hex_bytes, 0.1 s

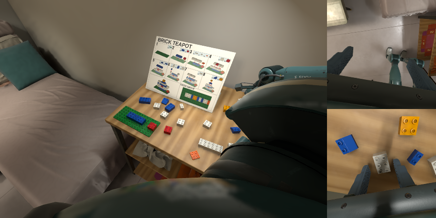R 389 491 445, -2 100 0, 6 0 100, 48. L -548 249 20, 0 100 0, 78 0 63, 110. Base. Head -39 46. Camera 546, 0 72 69, 100 0 0

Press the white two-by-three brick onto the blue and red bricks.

7F8806802800800800911800800800800800800000800800800800800
